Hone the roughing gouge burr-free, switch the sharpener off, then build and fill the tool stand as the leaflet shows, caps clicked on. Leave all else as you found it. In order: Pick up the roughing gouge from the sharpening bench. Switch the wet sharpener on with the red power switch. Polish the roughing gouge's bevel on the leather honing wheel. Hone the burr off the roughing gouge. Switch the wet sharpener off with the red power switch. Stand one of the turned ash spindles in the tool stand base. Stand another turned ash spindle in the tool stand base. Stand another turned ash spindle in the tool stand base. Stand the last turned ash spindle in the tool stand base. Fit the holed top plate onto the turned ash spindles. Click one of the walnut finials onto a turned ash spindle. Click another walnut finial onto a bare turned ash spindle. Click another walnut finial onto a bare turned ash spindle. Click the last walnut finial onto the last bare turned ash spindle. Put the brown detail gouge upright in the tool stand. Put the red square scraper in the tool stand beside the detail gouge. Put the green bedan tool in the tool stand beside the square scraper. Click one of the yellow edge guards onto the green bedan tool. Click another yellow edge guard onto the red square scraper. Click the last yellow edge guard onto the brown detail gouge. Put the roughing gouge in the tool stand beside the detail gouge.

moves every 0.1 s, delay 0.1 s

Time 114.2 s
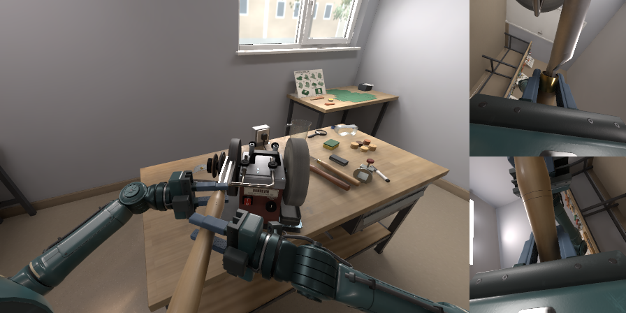C533 R478581309409504541498599485031e597591261 L494585337600500506499401516026e396599274 E516532

hold
hold
hold
hold
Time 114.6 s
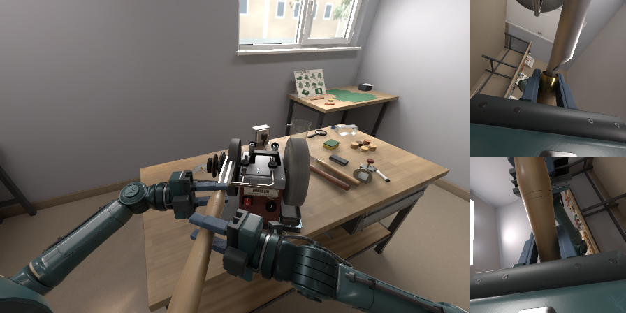C533 R478581309409504541498599485031e597591261 L494585337600500506499401516026e396599274 E516532

hold
hold
hold
hold
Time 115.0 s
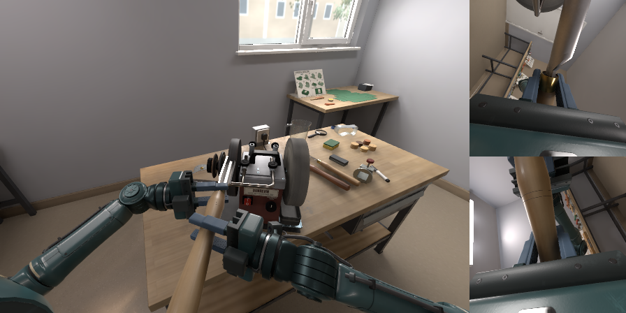C533 R478581309409504541498599485031e597591261 L494585337600500506499401516026e396599274 E516532

hold
hold
R501500501 L500500502
R501500502
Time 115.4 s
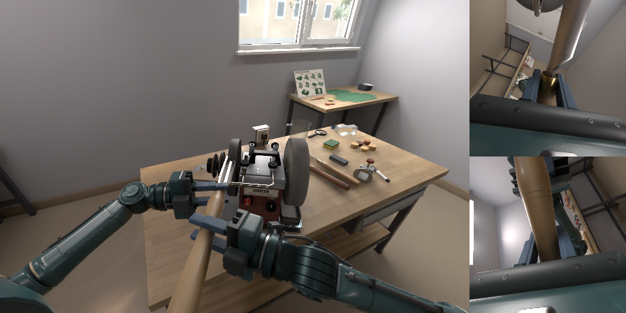C533 R478581309409504541498599485031e597591261 L494585338600500507499401516026e396599274 E516532

R501500502 L501500502
hold
hold
hold
